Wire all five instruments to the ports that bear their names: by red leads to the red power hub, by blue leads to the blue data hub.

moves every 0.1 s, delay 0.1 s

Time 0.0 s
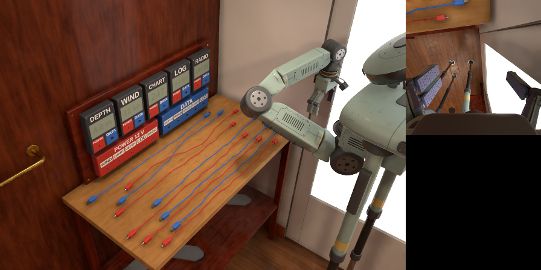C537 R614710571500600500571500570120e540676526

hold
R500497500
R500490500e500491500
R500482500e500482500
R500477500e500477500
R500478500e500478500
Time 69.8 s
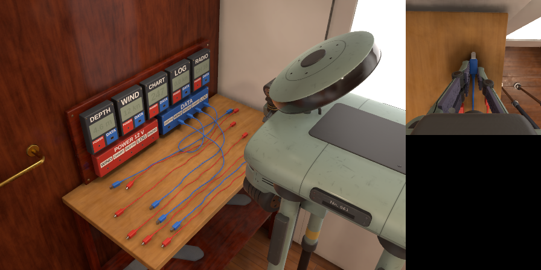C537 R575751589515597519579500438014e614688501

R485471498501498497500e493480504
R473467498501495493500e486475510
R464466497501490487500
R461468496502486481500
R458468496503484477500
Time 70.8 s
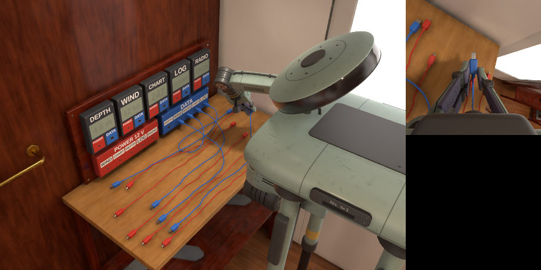C537 R540719585554574540584454473014e584665519

R451500486503483476500e451490519
R454510483502483476500e448491516
R456518482502483476500e447499516
R456523481502483477500e446505515
R457525481503483477500e440503511
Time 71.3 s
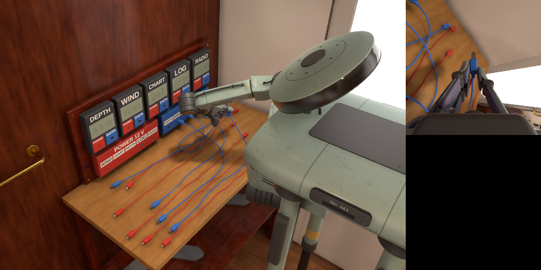C537 R515723577565545562561421493014e556663528

R458525481502483476500e433499504
R457525482502483476500e429499498
R455524485502483477500e429503493
R453523490502483478500e434510491
R452522495501484479500e442516490
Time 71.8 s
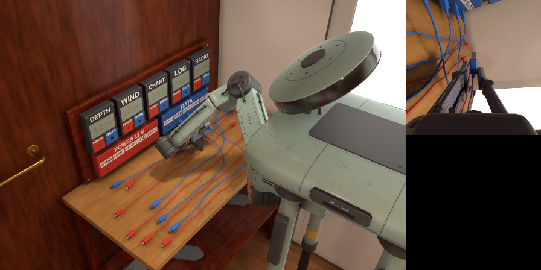C537 R492736568554513583522402501014e519665527

R455519501501487483500e455520492
R458515507501492489500
R465511510500496495500
R471508511
R480504510
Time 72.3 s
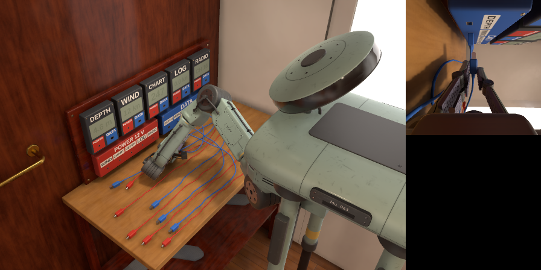C537 R470744570542501591499400501014e502675524

R487502508
R493500505
hold
hold
R500500500
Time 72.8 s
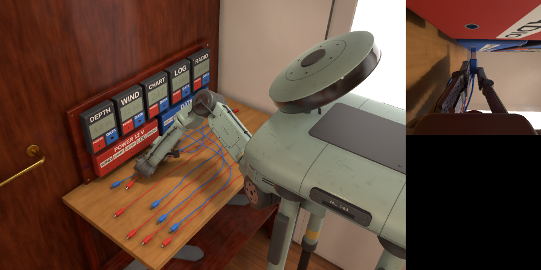C537 R465745573542501591500400502014e500677524

hold
R499501501
R497501503
R496500504500499500500
R496500504
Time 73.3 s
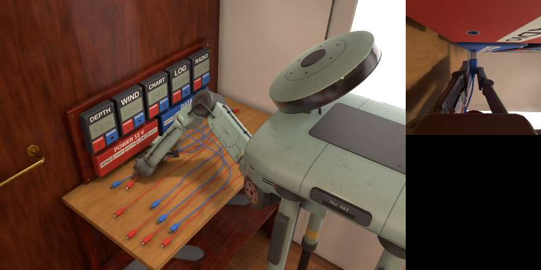C537 R464745574541501591500400502014e500678523

R497500503
R496500503
R496500503
R496500503
R496500503
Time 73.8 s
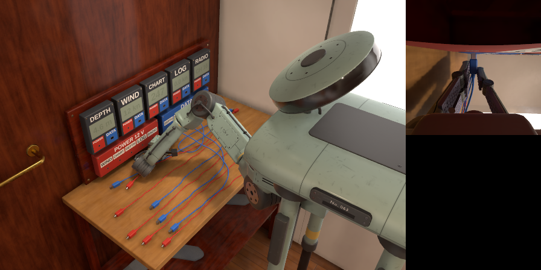C537 R462745575541502591500400502014e499678523

R495500504
R495500505
R495500505
R494500505
R493500506
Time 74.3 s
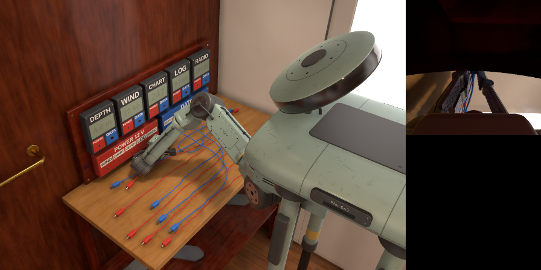C537 R461745576542501591499400502014e498680523

R492500507e495499497
R492500507
R492500507
R491500508
R499501501500499500500
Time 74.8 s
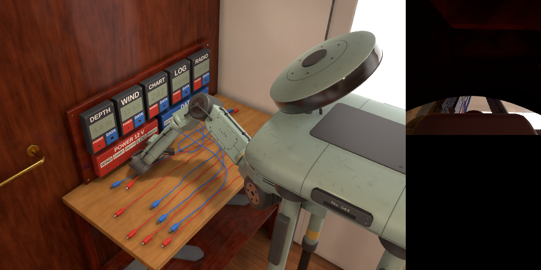C537 R460745577543501590499400502014e497680522

R500501501500498500500
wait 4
R500500500500500500500
hold
hold
hold
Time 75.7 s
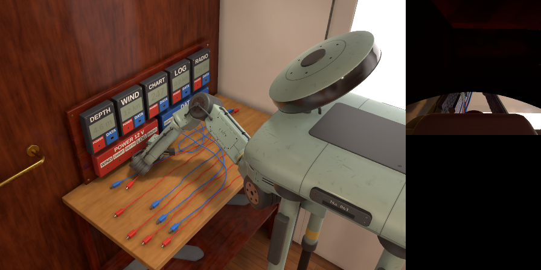C537 R460745577542501591499400501014e497679523

R500500500500500500510
R500500500500500500506
hold
hold
hold
R496498492500499500500
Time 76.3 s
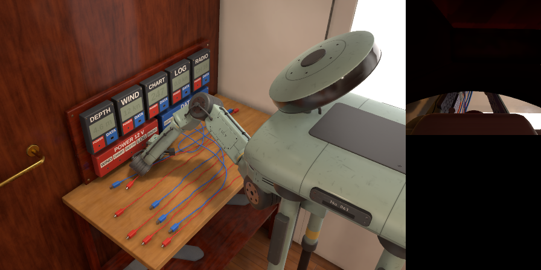C537 R460745577542501591499400501020e498679523

R492495482
R498480485499500501500
R510464496499502503500e515469499
R522456505499507509500e526463501
R530458509498512517500e533466503
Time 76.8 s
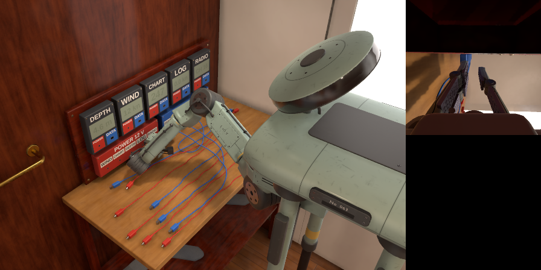C537 R462734572543503590503400502020e503669522

R538472512498516522500e538475506
R545484514498518524500e542482508
R548497515497519525500e545490510
R548505515497518525500e547494510
R549509515497518525500e549496508
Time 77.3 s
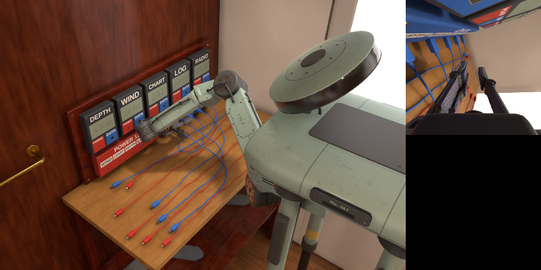C537 R483725579561530573544410500020e526660526

R548510515497518524500
R548510515497518524500e557508507
R548510515497518525500e561512505
R549510515497518525500
R547510514498518524500
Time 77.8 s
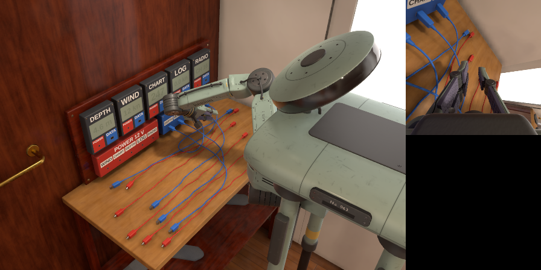C537 R509730587561562550577438484020e555662528

R547510515498519525500
R547510515497518525500e558524491
R548510515497518525500
R545510515497518525500
R530512517498517524500
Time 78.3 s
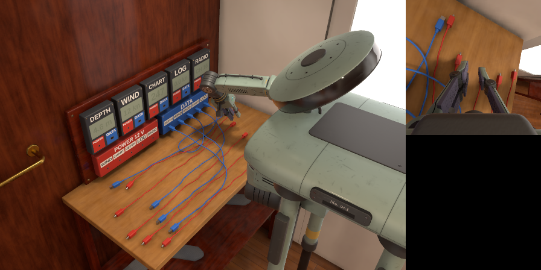C537 R534735595539587529587475457020e584673523

R511515519498516522500
R489514515498512517500
R473509508499507511500e488511510
R469504502500504505500
R474502501
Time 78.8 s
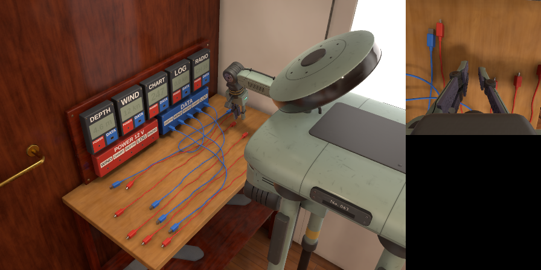C537 R532741602515597519579499439020e585682525

R486502501
R494501500
hold
hold
R500509500
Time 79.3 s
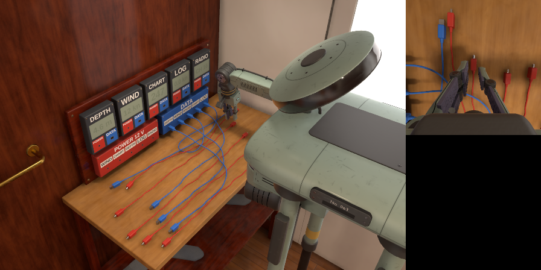C537 R527741602515597519579500438020e582682526

R500517499500501500500
R500520499500502500500
R500518500e500506501
R500515500
R500511500
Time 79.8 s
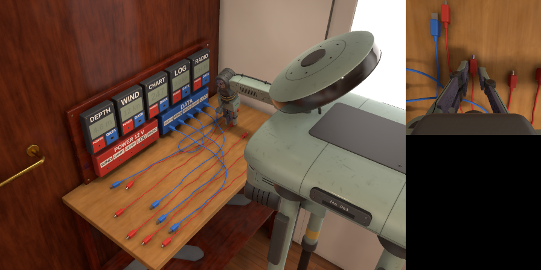C537 R527750601516597519578500437020e582686527

R500506500
hold
hold
R500501500500500500480
hold
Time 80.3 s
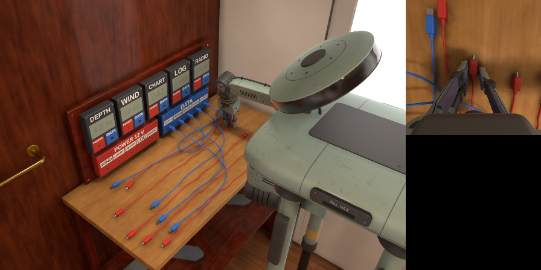C537 R527752601515597519578500437020e583687527

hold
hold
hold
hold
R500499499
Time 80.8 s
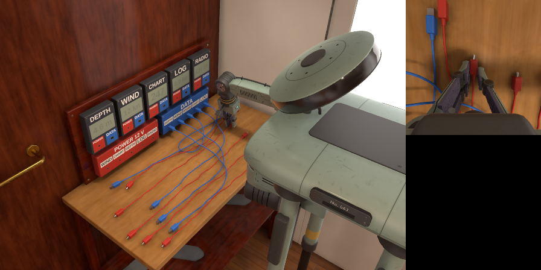C537 R527752602515597519578500437014e583687527

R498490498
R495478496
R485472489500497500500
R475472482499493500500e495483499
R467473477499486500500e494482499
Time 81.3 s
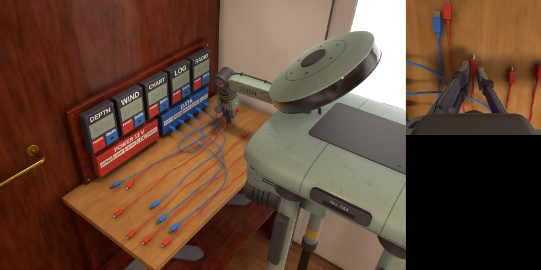C537 R523743598515597520580500439015e582682526

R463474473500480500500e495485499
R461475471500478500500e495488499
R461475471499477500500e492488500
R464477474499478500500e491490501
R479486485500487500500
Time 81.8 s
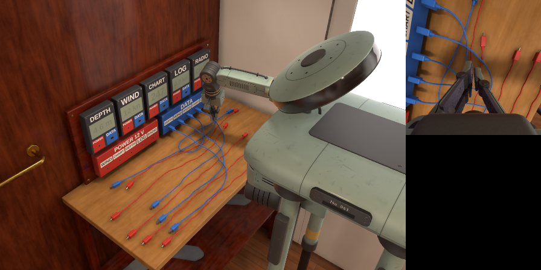C537 R503729584507597523596500472000e578675526

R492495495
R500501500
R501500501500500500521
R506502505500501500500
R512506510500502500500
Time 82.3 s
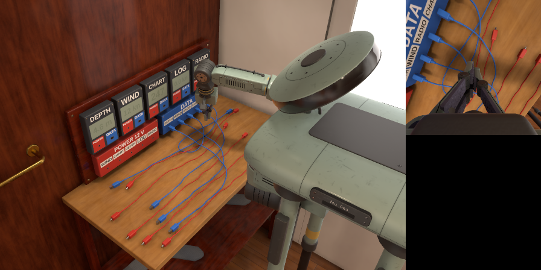C537 R500727581505597524598500480000e578675526

R519512517500505500500
R523514521500507500500
R526516523500508500500e507508499
R526517523500507501500e506506499
R523516520500506500500
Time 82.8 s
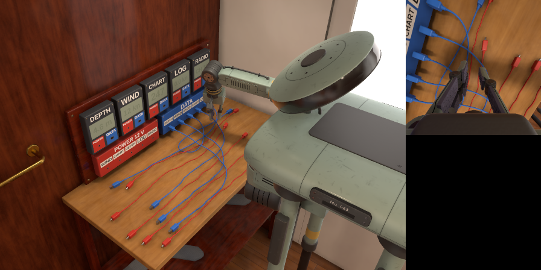C537 R511734591508597523595500469021e581679526

R520515517500506500500
R514515513
R510514509
R505508504
hold
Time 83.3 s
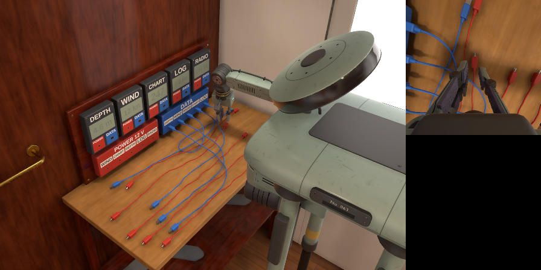C537 R519741598509597522593500463021e583683526

hold
R500500500
R500501500500501500504
R500507500
R500515500500501500500
R500519499500501500500
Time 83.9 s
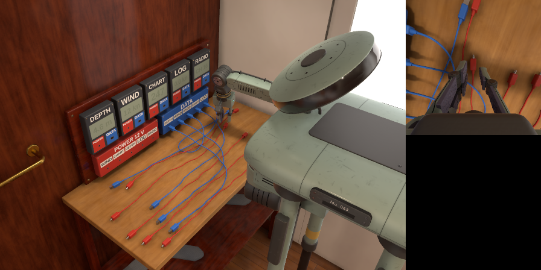C537 R519743599509597522593500462025e583685526

R500519499500501500500
R500515500e501505500
R500511500e499502501
R499506500
hold
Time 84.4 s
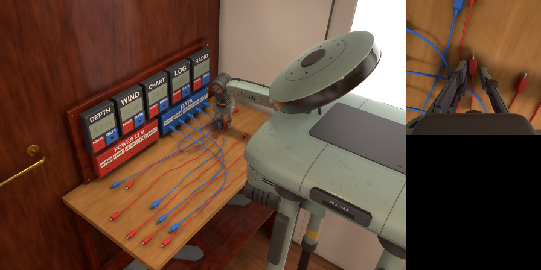C537 R519751598509597522592500461025e583688527

R500502500
hold
R500502500500500500475
hold
hold
hold
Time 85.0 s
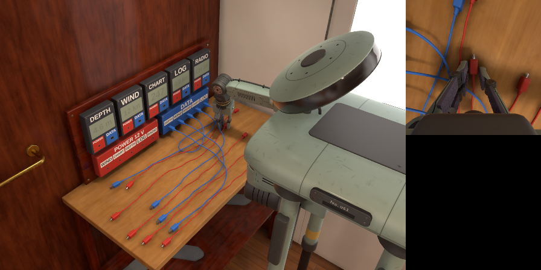C537 R519752599509597522592501461015e583688527

hold
hold
hold
hold
hold
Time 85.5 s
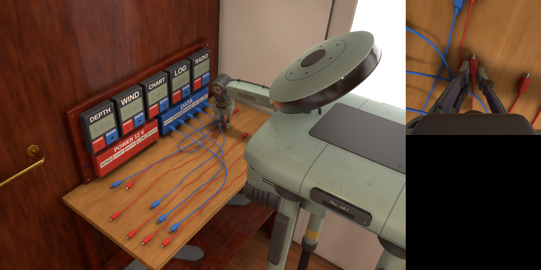C537 R519752599509597523592501461014e583688527

hold
R500489499
R498475498
R492462495500496500500e497480498
R487456492500491500500e495476498
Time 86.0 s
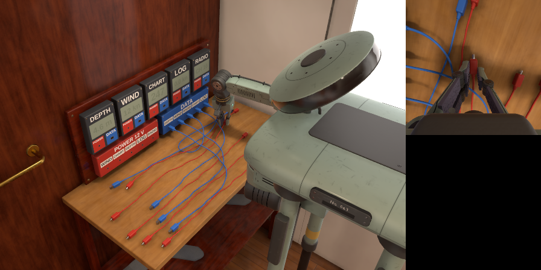C537 R518743597509597523593500463014e583684526

R482453489500485500500e495476497
R477452486500480500500
R470460481499478500500
R464471476499478500500
R458488472500477500500e488495504
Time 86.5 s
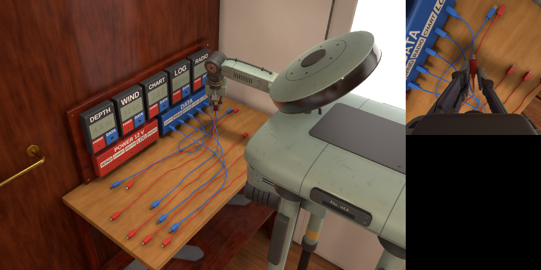C537 R504721589500597524600500497014e579675526

R456503470500477500500e488499505
R455514469500478500500
R456520469500478500500
R457521469499477501500e483513510
R457521468499477501500e483512509
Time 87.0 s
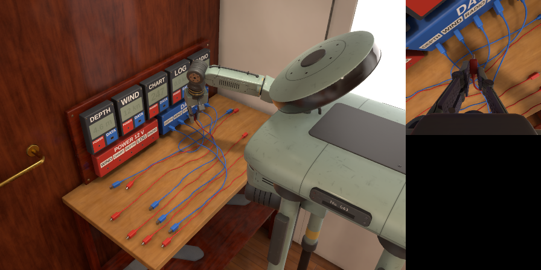C537 R481727572491597522592500538014e571678530

R457519468500477500500e480511509
R457519468500477500500e478512509
R459517467500478500500e477510508
R459516465500479501500e473512508
R463513468500484501500e475508506
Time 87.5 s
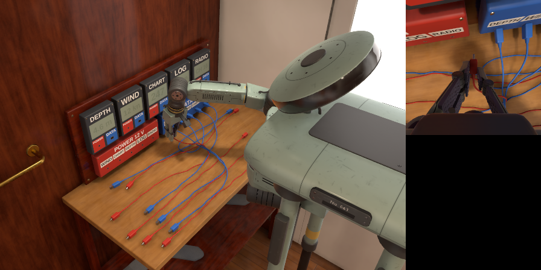C537 R459736555483597517570499572014e559683534

R466512470499488500500
R472509477500494500500
R476507484
R481504494
R486501502
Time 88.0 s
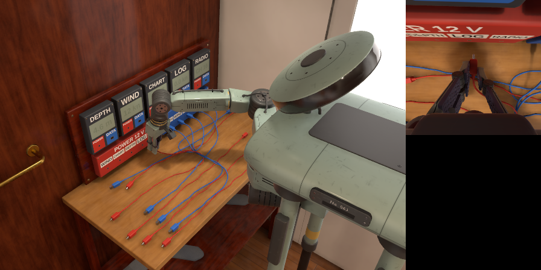C537 R444741544481597515561500579014e546686536

R493500504
hold
hold
hold
R499500501
R496500502
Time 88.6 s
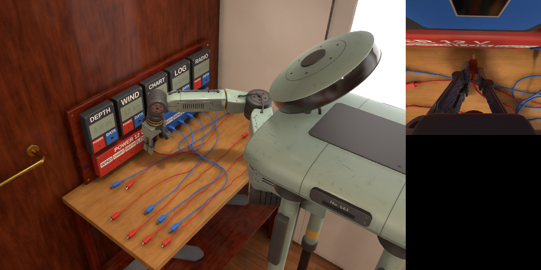C537 R442741545481597515561500579014e544686536

R495500503
R496500503e496498500
R496500503e497498500
R496499503e497499500
R496500503e497501500
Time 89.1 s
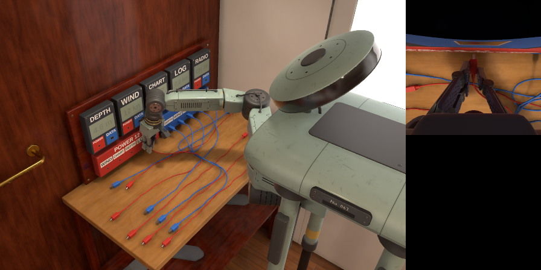C537 R440741547481597515561500579014e542686536

R496500503e497501500
R496500503e497500500
R495500504500500501500e497500500
R494500505e496500500
R494500505
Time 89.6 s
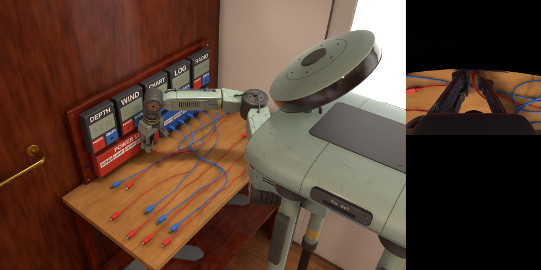C537 R439741547482597514561500579014e540686536

R493500506
R492500507
R491500507
R492500507
R499501500500500500500
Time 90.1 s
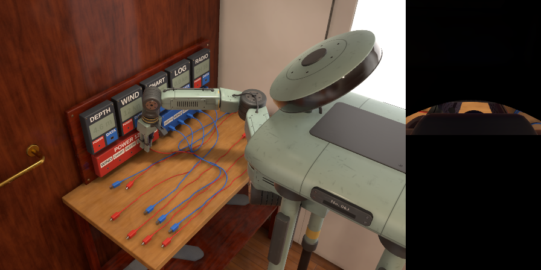C537 R438741548482598513561500579014e538686536

R500501500501500501500
hold
R499500501
R499500501
hold
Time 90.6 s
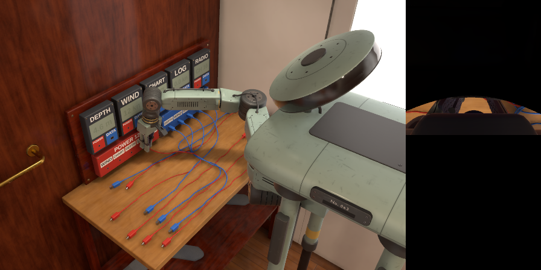C537 R438741548482597514561500579014e539686536

R500500500
hold
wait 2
R500500500500500500510
R500500500500500500506
hold
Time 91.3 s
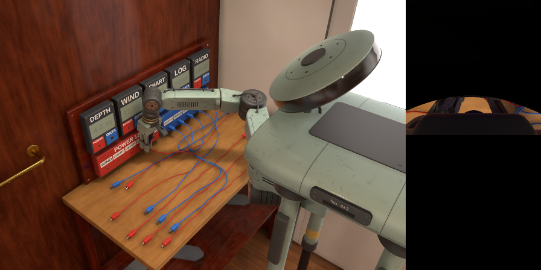C537 R438741548482597514561500579020e539686536

hold
hold
R502492499
R504482497501500501500
R506474491501497501500
R508473482500494501500
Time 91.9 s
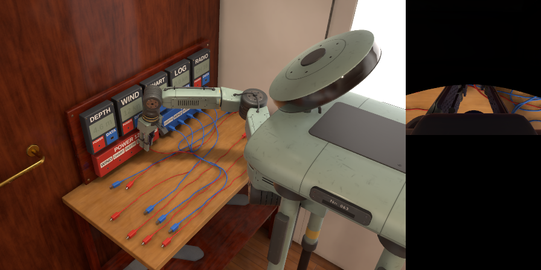C537 R439736547481597515561500579020e541684536

R504482478499486500500e507493499
R498494479500477500500e502500500
R494501480500473500500e498506501
R493504480500472500500e496508501
R492503481500471500500
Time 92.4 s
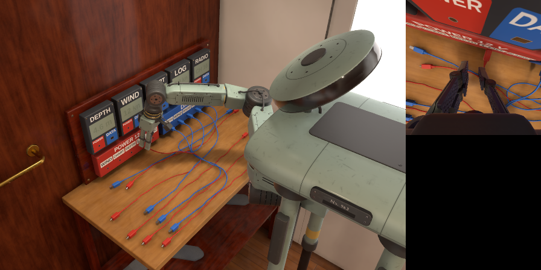C537 R439730536477597507530500595020e543684536

R492504482500471500500
R492504482500471500500
R492505481500471500500e489509501
R492505482500472500500e487506500
R492505482500472500500e486507500
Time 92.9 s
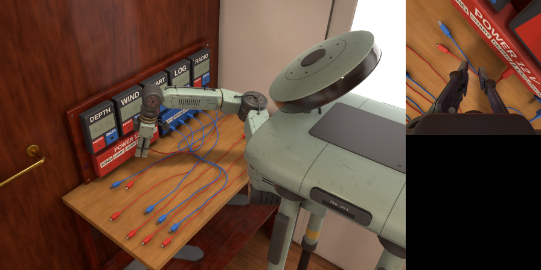C537 R435732527476597495477500597020e538689536

R492506482499471500500
R493505482500471500500
R493506482500471500500
R492506482500471500500e482507498
R492507482500472500500e480503497
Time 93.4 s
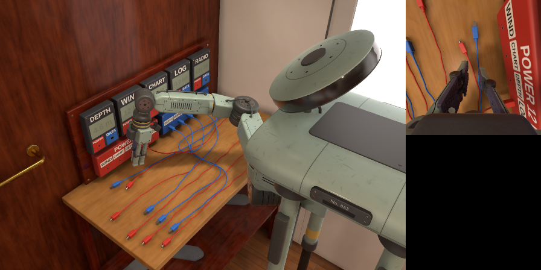C537 R431736517482597483431500572020e529694536

R492508481500473500500
R492510482500480500500
R494512487500491500500
R497510492
R499505497
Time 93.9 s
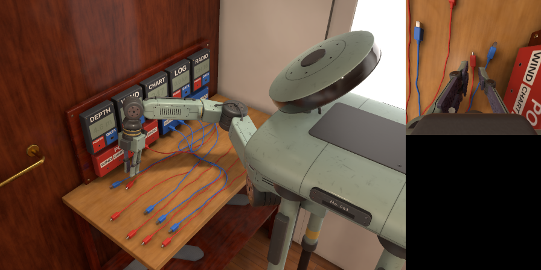C537 R427741508489597478411500545020e522697535

hold
hold
R500508500
R500516499500499500500
R499520499
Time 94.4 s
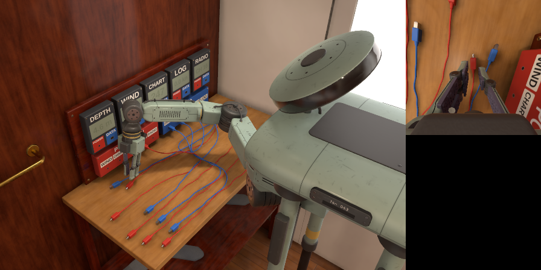C537 R427744508489597478411500545020e522700535

R499518500500499501500e501507500
R500515500e501505500
R501511500e502503500
R501506500
R500502500
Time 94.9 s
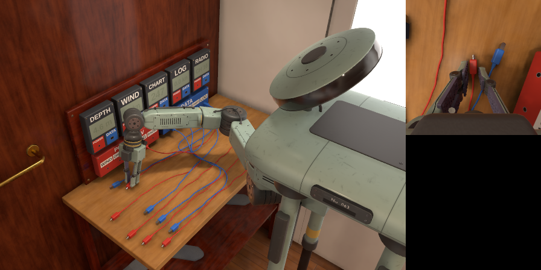C537 R427751508489597478410500544020e522702535

hold
hold
R500498500500500500480
hold
hold
hold
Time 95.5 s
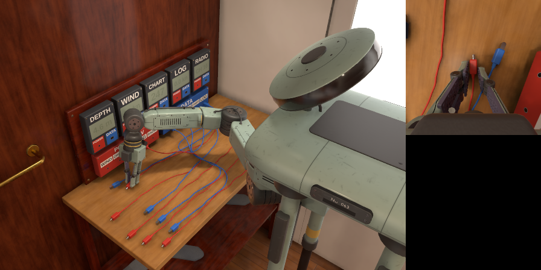C537 R427751508489597478410500544015e522702535

hold
hold
hold
hold
R501494501
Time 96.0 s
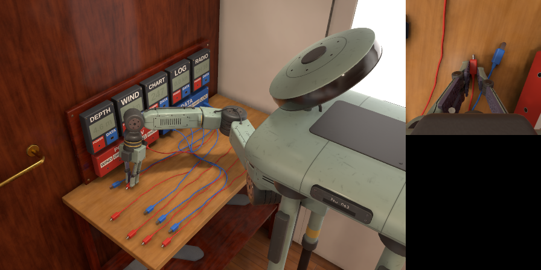C537 R427751508489597478410500544014e522702535

R502482503
R505475508500506500500
R509476515500516499500
R513481520500525499500e522485504
R513485520500529500500e525487504
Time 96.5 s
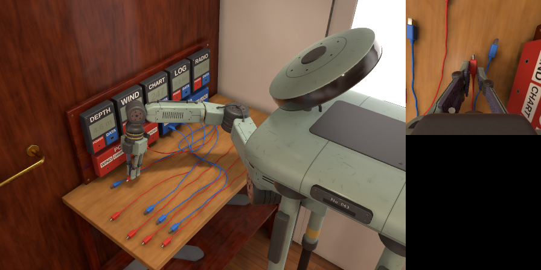C537 R430742512486597480418500557014e528697536

R512487520500529500500e524490503
R512488520500530500500e522490502
R513489520500530500500e521489501
R513489519500530500500e519487500
R513488519500530500500
